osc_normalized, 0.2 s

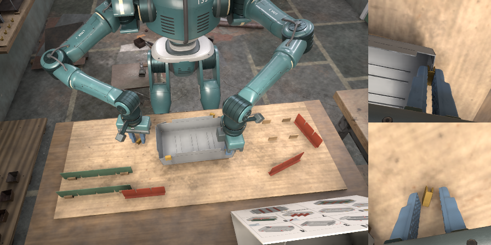R 429 -210 27, 0 0 -100, -19 -98 0, 26. L 546 101 94, 1 0 -100, 100 3 1, 8. Base. Camera 979 -67 833, -60 3 -80, 9 100 -2

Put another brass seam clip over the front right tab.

[0.002, -0.001, 0.000, 0.000, 0.000, 0.000, 1.00, 0.000, 0.000, 0.000, 0.000, 0.000, 0.000, 0.99, 0.000, 0.000, 0.000]
